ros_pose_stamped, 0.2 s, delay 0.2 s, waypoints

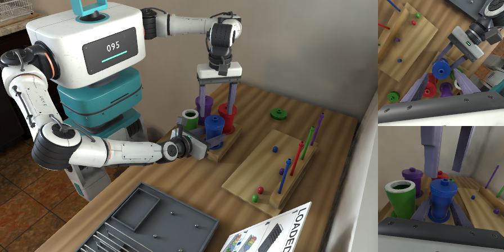R 440 162 924, 6 95 -31, 100 -6 0, 56. L 440 157 1026, 0 0 -100, -67 -74 0, 82. Base. Camera 855 -512 1578, -49 62 -62, 78 62 1
right_pose: {position: {x: 0.4403, y: 0.1617, z: 0.9242}, orientation: {x: -0.589, y: -0.554, z: -0.427, w: 0.403}}
right_gripper: {position: 0.0559}
left_pose: {position: {x: 0.4399, y: 0.1571, z: 1.0259}, orientation: {x: 0.932, y: -0.361, z: 0.000, w: 0.001}}
left_gripper: {position: 0.0820}
base: {forward: 0.0000, left: 0.0000, turn_left: 0.000}

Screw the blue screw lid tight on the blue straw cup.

right_pose: {position: {x: 0.4404, y: 0.1613, z: 0.9239}, orientation: {x: -0.590, y: -0.554, z: -0.427, w: 0.403}}
right_gripper: {position: 0.0460}
left_pose: {position: {x: 0.4399, y: 0.1555, z: 1.0185}, orientation: {x: 0.933, y: -0.361, z: 0.006, w: 0.004}}
